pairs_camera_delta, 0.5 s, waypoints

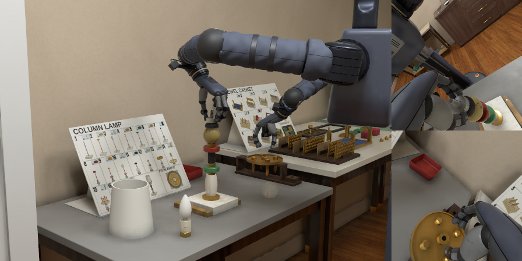R 275 57 1997, -1 98 19, -80 -11 59, 44, tips 15 17 125, 24 76 126, 6 76 125, -10 41 66, -21 39 59. L 53 -42 1619, 1 98 20, -80 -11 60, 29, tips 15 -24 124, 24 -69 126, 6 -68 125, -10 -40 66, -21 -39 60. Base. Camera 560, 0 -98 -19

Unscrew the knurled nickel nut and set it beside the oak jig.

R: position x=+0 y=+0 z=-1 grip=+1 thumb thumb_x=+0 thumb_y=+0 thumb_z=+0 index index_x=+0 index_y=+0 index_z=+0 middle middle_x=+0 middle_y=+0 middle_z=+0 ring ring_x=+0 ring_y=+0 ring_z=+1 little little_x=+0 little_y=+0 little_z=-1 | L: position x=-1 y=+0 z=-1 rotation rx=-0.4 ry=+2.1 rz=+1.4 grip=-17 thumb thumb_x=+1 thumb_y=-8 thumb_z=-2 index index_x=+0 index_y=+7 index_z=-1 middle middle_x=+0 middle_y=+5 middle_z=-1 ring ring_x=+0 ring_y=+0 ring_z=-1 little little_x=+0 little_y=+0 little_z=+0 | base forward=+0 left=+0 turn_left=+0.0
